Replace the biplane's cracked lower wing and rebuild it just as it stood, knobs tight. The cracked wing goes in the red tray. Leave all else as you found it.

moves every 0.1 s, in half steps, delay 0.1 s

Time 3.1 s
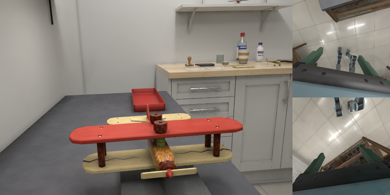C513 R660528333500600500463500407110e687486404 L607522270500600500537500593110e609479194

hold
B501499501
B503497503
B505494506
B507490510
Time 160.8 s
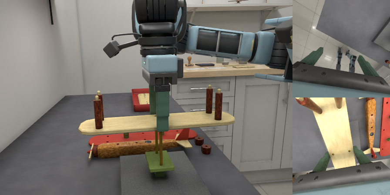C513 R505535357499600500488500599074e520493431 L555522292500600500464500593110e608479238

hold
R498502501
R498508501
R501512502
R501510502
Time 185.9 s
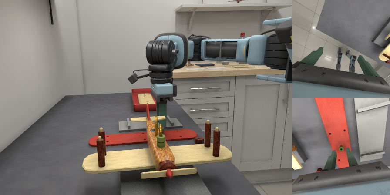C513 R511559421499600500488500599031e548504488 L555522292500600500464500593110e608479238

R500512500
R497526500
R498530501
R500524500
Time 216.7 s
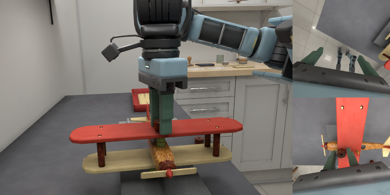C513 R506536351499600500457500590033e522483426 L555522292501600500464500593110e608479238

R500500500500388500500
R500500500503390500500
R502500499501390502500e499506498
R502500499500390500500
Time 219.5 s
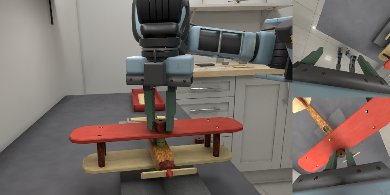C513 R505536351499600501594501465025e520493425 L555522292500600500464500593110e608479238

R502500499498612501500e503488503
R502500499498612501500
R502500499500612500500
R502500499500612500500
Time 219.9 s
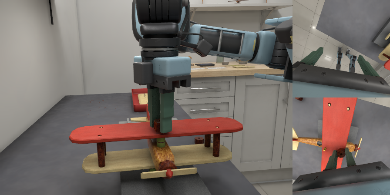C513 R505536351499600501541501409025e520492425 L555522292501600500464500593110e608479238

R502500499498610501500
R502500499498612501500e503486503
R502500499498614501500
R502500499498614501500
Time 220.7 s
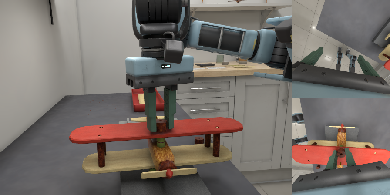C513 R505536351500600501408500461025e521488425 L555522292501600500464500593110e608479238

R502500499498610501500e504484505
R502500499498610501500
R502500499498612501500
R502500499500610503500
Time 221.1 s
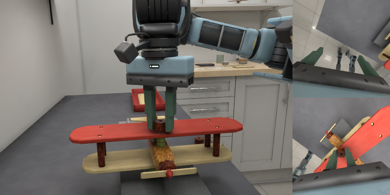C513 R505536351500600500415500553025e521485425 L555522292500600500464500593110e608479238

R502500499501612502500
R502500499500610500500e504484499
R502500499500612500500
R500500500500612500500
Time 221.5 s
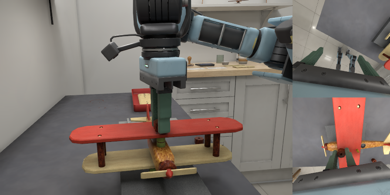C513 R506536351500600500482500598025e522483425 L555522292500600500464500593110e608479238

R500500500498610501500
R500500500498610501500e506480498
R500500500500612500500
R500500500500588500500
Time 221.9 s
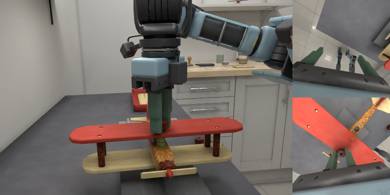C513 R506536351500600501562500579025e523479425 L555522292501600500464500593110e608479238

R500500500500542500500
hold
hold
R500500500500500500510
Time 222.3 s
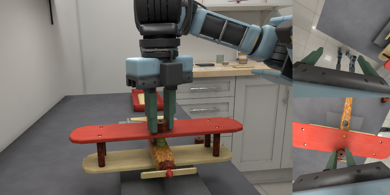C513 R506536351500600501587500549025e523478425 L555522292500600500464500593110e608479238

R500500500500500500508
hold
hold
R500500500500492500500
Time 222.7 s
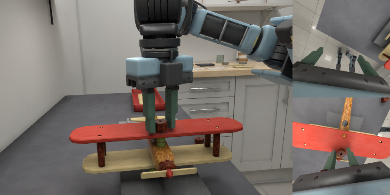C513 R506536351500600501587500548033e523478425 L555522292500600500464500593110e608479238

R500500500500452500500
R500500500500412500500
R500500500500394500500
R500500500500390500500
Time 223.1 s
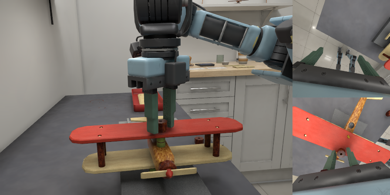C513 R506536351500600501565500576033e523480425 L555522292500600500464500593110e608479238

R500500500500388500500e497508500
R500500500500388500500
R500500500500388500500
R500502500500388500500
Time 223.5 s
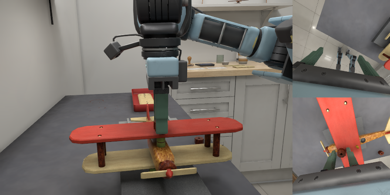C513 R506536351499600500487500599033e522482425 L555522292500600500464500593110e608479238

R500500500500390500500
R502500499501390502500e498508501
R500500500501388502500
R500500500502390499500
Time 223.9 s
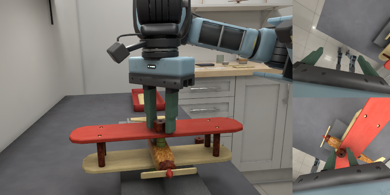C513 R506536351499600500417499556033e521486426 L555522292501600500464500593110e608479238

R500500500502390499500
R500500500500388500500e499504498
R500500500500388500500
R500500500500390500500
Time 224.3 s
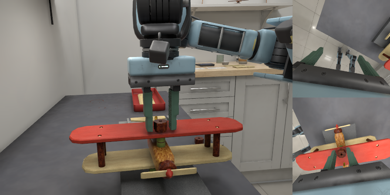C513 R506536351499600500403499475033e521488425 L555522292500600500464500593110e608479238

R500500500502390499500
R500500500502390499500
R502500499500388500500
R500500500500388500500e500504503
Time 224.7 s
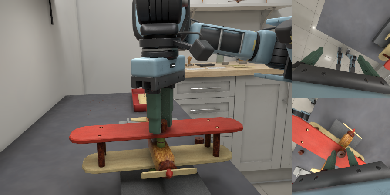C513 R506536351500600500454500411033e520490425 L555522292500600500464500593110e608479238

R500500500500388500500
R500500500500388500500
R500502500503390500500
R500500500503390500500
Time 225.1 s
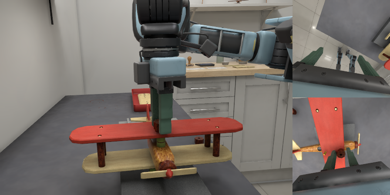C513 R506536351500600500527500404033e520492425 L555522292500600500464500593110e608479238

R500500500500390500500e499504498
R500500500500398500500
R500500500500434500500
hold
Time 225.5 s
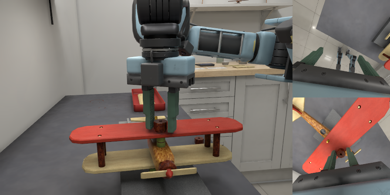C513 R506536351499600500593501463033e520494425 L555522292500600500464500593110e608479238

hold
hold
R500500500500500500467
hold
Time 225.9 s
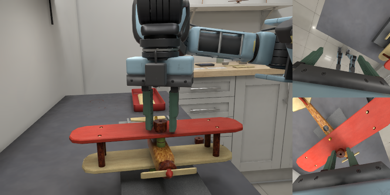C513 R506536351499600500596501473033e520494425 L555522292500600500464500593110e608479238

hold
hold
R503500500500526500500
R503500500500570500500
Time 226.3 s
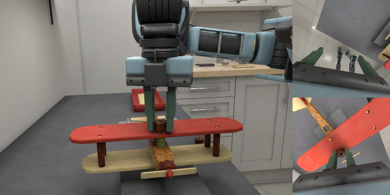C513 R505536351499600500596501473024e520494425 L555522292500600500464500593110e608479238

R503500500500600500500e500490500
R503500500500610500500
R503500500500614500500
R503500500500612500500e503490503
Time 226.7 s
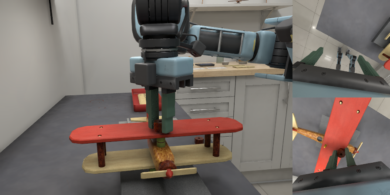C513 R505536351500600501559501419024e520493425 L555522292500600500464500593110e608479238

R503500500500612500500
R502500499500614500500
R502500499498614501500
R502500499498612501500e502488499
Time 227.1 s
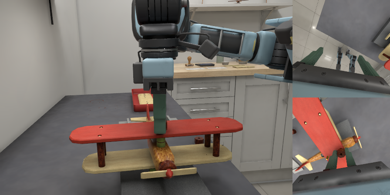C513 R505536351500600501479501402024e520491425 L555522292500600500464500593110e608479238

R502500499500612500500
R502500499498612501500
R502500499498610501500
R502500499498612501500e503486500
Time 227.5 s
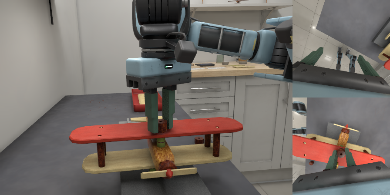C513 R505536351499600501413500451024e520489425 L555522292500600500464500593110e608479238

R502500499498612501500
R502500499498610501500
R502500499498610501500
R502500499498612501500e503484497
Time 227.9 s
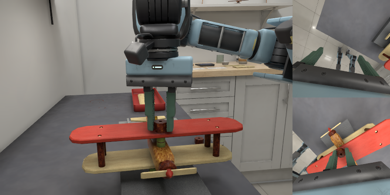C513 R505536351500600501406500533024e521487425 L555522292500600500464500593110e608479238

R502500499498612501500
R502500499498612501500
R502500499500610500500
R502500499500610500500e505482496
